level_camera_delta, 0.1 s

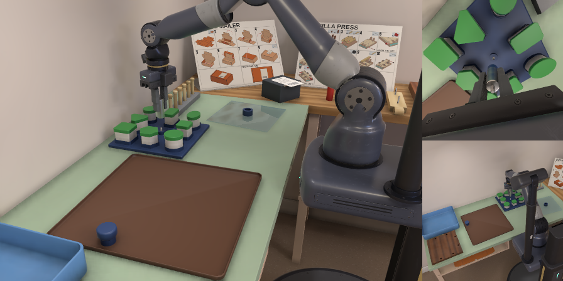R -160 425 1128, 0 100 0, 63 0 78, 21. Base. Camera 537, 0 44 90, 100 0 0

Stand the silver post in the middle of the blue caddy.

R496519509500500500488 B500500500
